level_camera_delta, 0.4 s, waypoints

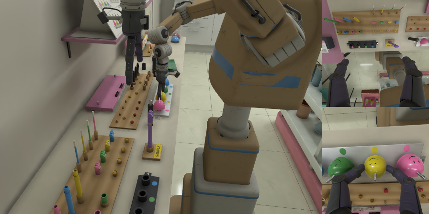R 20 633 1149, 0 100 0, -20 0 -98, 47, tips 0 -32 146, 0 32 146. L -61 268 638, 0 100 0, 10 0 99, 126, tips 0 75 146, 0 -74 147. Base. Camera 677, 2 52 85, 100 -3 0

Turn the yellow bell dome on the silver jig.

R500501500500525500485t500510497i500485497 L500500500 B500500500
